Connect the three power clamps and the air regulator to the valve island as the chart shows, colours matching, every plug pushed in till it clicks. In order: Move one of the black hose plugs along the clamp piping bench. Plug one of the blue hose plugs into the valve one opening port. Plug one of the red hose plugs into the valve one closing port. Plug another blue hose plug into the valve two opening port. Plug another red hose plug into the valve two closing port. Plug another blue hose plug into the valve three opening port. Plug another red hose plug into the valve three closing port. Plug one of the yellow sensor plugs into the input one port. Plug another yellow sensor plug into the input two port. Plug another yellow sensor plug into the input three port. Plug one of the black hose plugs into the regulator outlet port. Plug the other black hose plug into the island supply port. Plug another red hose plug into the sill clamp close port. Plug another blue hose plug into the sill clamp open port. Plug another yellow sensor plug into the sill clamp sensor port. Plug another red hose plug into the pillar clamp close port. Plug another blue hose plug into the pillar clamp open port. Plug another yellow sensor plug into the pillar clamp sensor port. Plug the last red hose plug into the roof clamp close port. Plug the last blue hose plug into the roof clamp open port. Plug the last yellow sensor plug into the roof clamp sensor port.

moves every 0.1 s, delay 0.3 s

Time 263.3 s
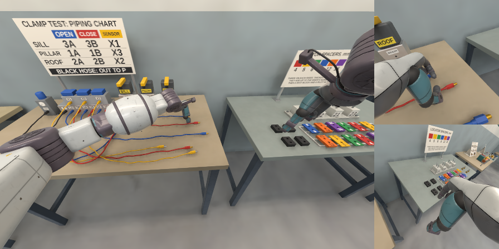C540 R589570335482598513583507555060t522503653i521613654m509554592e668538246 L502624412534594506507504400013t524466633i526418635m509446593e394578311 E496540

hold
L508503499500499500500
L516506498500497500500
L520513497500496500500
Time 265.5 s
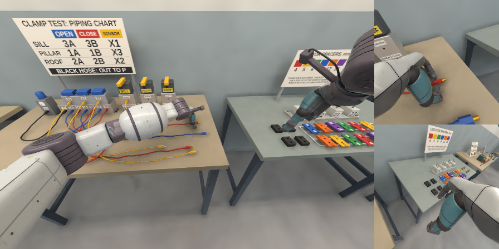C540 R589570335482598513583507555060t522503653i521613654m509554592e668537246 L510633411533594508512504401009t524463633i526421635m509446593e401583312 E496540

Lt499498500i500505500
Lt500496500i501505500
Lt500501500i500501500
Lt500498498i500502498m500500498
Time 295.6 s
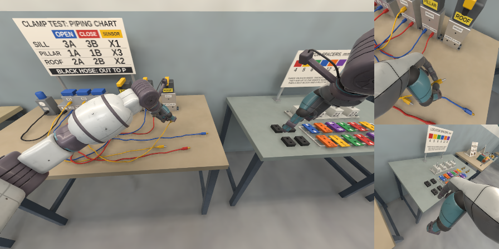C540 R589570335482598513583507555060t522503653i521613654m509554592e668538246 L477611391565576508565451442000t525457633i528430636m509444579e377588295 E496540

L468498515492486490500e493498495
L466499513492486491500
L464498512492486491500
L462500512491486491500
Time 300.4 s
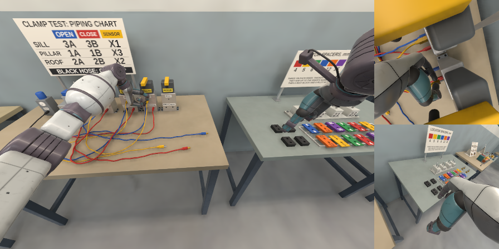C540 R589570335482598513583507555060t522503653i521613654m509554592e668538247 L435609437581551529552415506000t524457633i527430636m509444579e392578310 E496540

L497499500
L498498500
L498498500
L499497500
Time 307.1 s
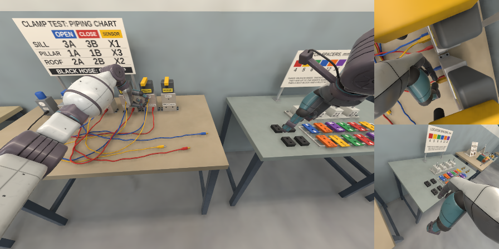C540 R589570335482598513583507555060t522503653i521613654m509554592e668538246 L435609433581552529552415506000t522456633i527426637m509446580e388579307 E496540

L496487451505509505500e463504467
L504490456507513507500i500501500
L513497462508515508500m500500501
L519502467508516509500
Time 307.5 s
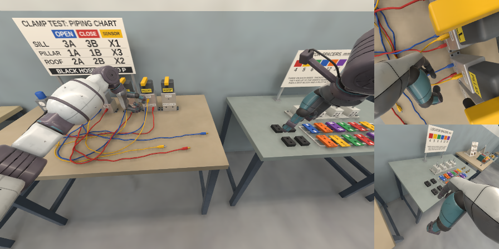C540 R589570335482598513583508556060t522503653i521613654m509554592e668538246 L433606418580553529554416504013t524466633i526418635m509446590e375583296 E496540

L521504471508516509500
L520504473508515509500
L520505474509515509500
L520505476509515509500e491499490
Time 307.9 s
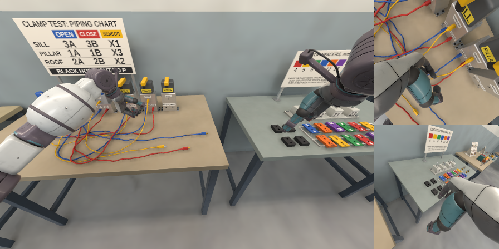C540 R589570335482598513583507555060t522503653i521613654m509554592e668538246 L437605402578559521563424483013t524466633i526418635m508446592e365585286 E496540

L520506477509515509500
L521506478509515509500
L520506478509515510500
L520505478509515510500
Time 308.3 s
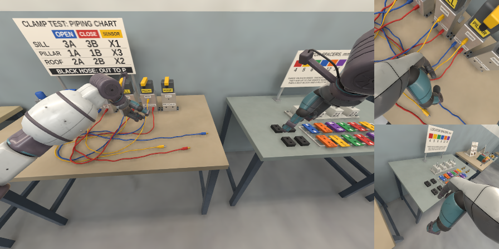C540 R589570335482598513583507555060t522503653i521613654m509554592e668538246 L445607391572568513567437460013t524466633i526418635m508446592e362586281 E496540

L520505478509515509500
L521505478509515509500
L520505478509515509500
L521506478509515509500e497499497
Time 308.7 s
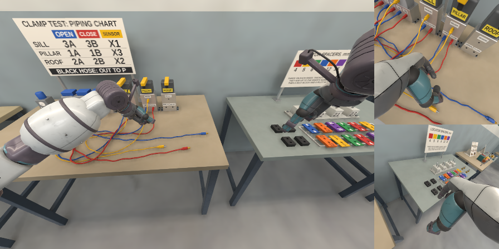C540 R589570335482598513583507555060t522503653i521613654m509554592e668538246 L453610381564577508564453439013t524466633i526418635m508446592e359586278 E496540

L522507478509515509500e498499498
L524508478509515509500
L525509478509515509500
L528511480509515509500
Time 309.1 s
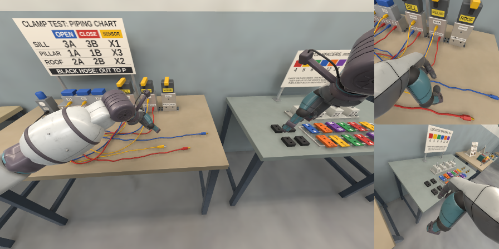C540 R589570335482598513583507555060t522503653i521613654m509554592e668538246 L461612372554584506554471421013t524466633i526418635m508446592e358587277 E496540

L530513482509514510500
L533516485508514509500e514509511
L534518489508513508500e515509512
L529517495506509506500
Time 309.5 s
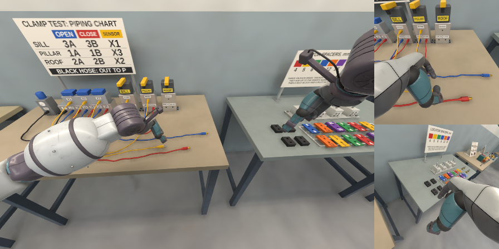C540 R589570335482598513583507555060t522503653i521613654m509554592e668538246 L471616364543590507538489408013t524466633i526418635m508446592e360589277 E496540

L522513499503505503500
L512507501501502501500
hold
hold
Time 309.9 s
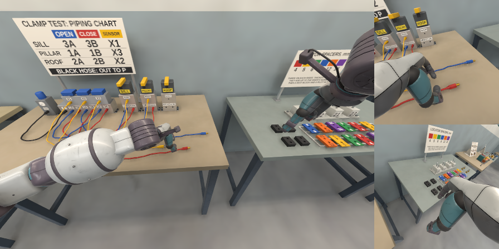C540 R589570335482598513583507555060t522503653i521613654m509554592e668537246 L483623359533594511522503403013t524466633i526418635m508446592e366593282 E496540

hold
hold
hold
L507503500
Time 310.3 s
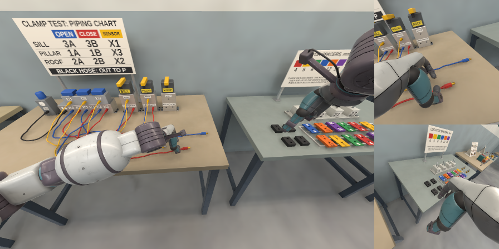C540 R589570335482598513583507555060t522503653i521613654m509554592e668537246 L486625359532594511521504402013t524466633i526418635m508446592e368594283 E496540

L515507500
L518513500
L514517501e512509505
L509517500500499499500e507507501
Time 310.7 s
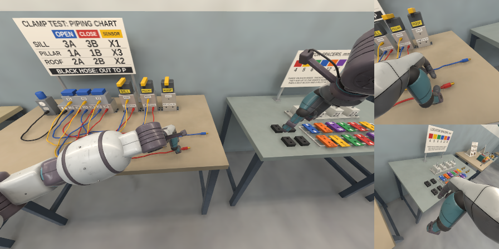C540 R589570335482598513583507555060t522503653i521613654m509554592e668538246 L488626359533594511521504402013t524466633i526418635m508446592e369595283 E496540

L503514500
L500507500500500500500
L500503500
hold
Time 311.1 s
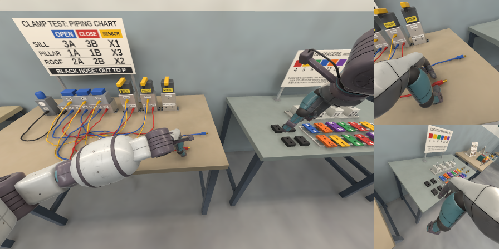C540 R589570335482598513583507555060t522503653i521613654m509554592e668538246 L493632359533594511521504402013t524466633i526418635m508446592e374599285 E496540

hold
L500501500
L500502500
L500502500
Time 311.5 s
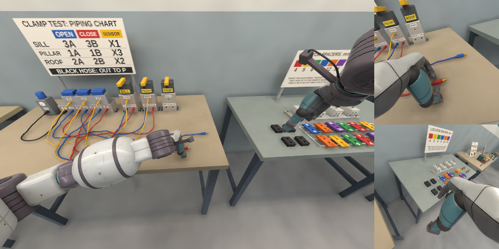C540 R589570335482598513583507555060t522503653i521613654m509554592e668538246 L493633359533594511521504402013t524466633i526418635m508446592e374600285 E496540

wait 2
L500502500
L500503500
hold
L500503500t499500501
hold
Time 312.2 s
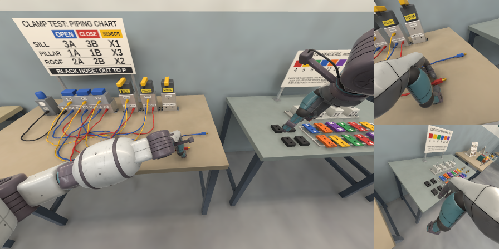C540 R589570335482598513583507555060t522503653i521613654m509554592e668538246 L494634360533594511521504402013t525466633i526418635m508446592e374600285 E496540

hold
Lt499498501i500504500
Lt500496501i501505500
Li501505500
Li501505500
Lt499498500i500505500
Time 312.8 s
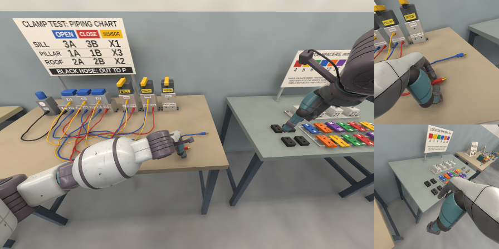C540 R589570335482598513583507555060t522503653i521613654m509554592e668538247 L494634359533594510521503402011t525464633i526420636m508446592e374600285 E496540

Li500505500
Lt499497500i501505500
Li500501500
Lt499500500i500501499
